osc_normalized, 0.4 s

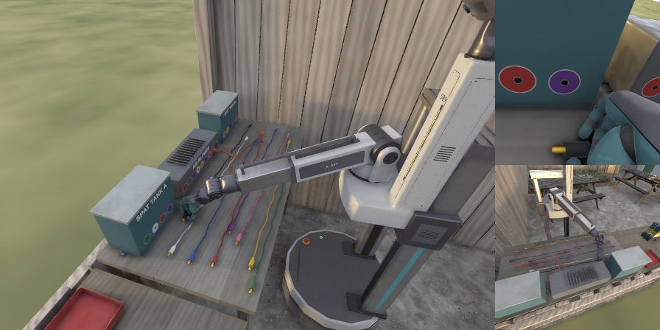R 792 253 -2, 18 37 -91, 83 -55 -6, 10, tips 17 27 104, 18 68 104, 7 36 87, -9 31 78, -18 32 70. Base. Camera 378 944 902, 16 -77 -62, -98 -21 2

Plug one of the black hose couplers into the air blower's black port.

[0.000, 0.000, 0.000, 0.000, 0.000, 0.000, 0.93, -0.001, 0.029, -0.001, 0.002, -0.031, -0.003, 0.000, 0.000, 0.000, 0.000, 0.000, 0.000, 0.000, 0.000, 0.000, 0.000, 0.000, 0.000]
